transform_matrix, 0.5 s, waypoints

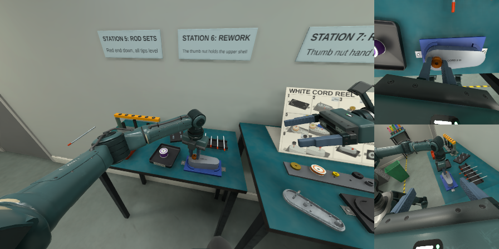R 472 -228 313, 9 90 -42, 98 -15 -10, 110. L 541 75 71, 1 0 -100, -25 -97 0, 25. Base. Camera 116 19 529, 82 18 -55, 21 -98 0
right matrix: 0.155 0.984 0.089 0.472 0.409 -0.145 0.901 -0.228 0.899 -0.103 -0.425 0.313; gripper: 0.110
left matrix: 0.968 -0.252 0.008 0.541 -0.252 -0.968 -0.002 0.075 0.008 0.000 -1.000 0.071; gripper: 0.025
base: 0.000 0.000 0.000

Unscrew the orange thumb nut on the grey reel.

left matrix: 0.727 0.686 0.009 0.542 0.687 -0.727 -0.001 0.075 0.006 0.007 -1.000 0.071; gripper: 0.000
